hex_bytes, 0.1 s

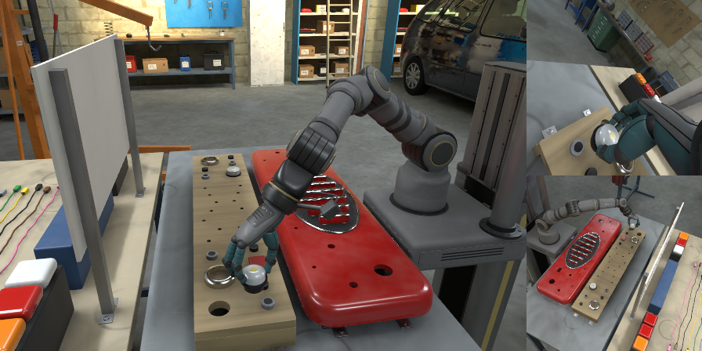R -16 402 515, -1 100 0, -90 -1 -44, 32, tips 13 16 104, 18 60 105, 3 61 105. Base. Camera 1374, 0 41 91, 100 0 0

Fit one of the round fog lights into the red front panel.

81D6EA807806809887C8D800800800800800800800800800800800800
